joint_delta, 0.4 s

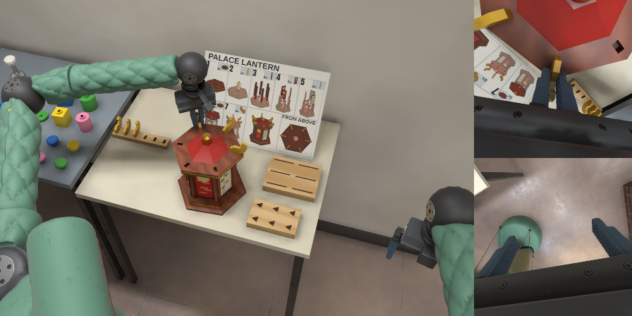R joints 15 113 6 118 120 -97 28, 510 -537 340, 0 0 -100, 0 -100 0, 110. L joints 100 44 -84 107 100 -100 -68, 731 167 215, 1 1 -100, -74 67 0, 11. Torso joints 466. Base. Camera -48 -439 1236, 54 33 -78, 50 -87 -2

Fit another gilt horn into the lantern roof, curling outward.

R501500500500500500500500 L502499501499502497500511 B500500500
